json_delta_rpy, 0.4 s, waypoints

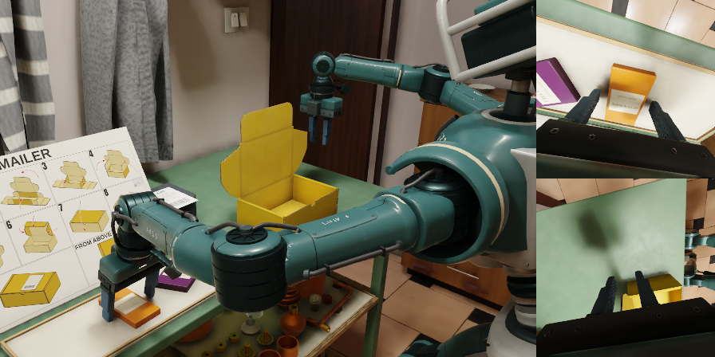R 579 -219 921, -1 0 -100, -100 -3 1, 33. L 489 481 786, 24 2 -97, -5 100 0, 82. Base. Camera -204 896 1359, 61 -70 -38, -75 -66 2

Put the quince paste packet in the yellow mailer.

{"right": {"position": {"x": -0.2, "y": 0.0, "z": -0.2}, "rotation": {"roll": 0.0, "pitch": 0.0, "yaw": -0.1}}, "left": {"position": {"x": 0.1, "y": 0.1, "z": -1.1}, "rotation": {"roll": 0.0, "pitch": -0.1, "yaw": 0.5}, "grip": 0.66}, "base": {"forward": 0.0, "left": -0.8, "turn_left": 0.0}}
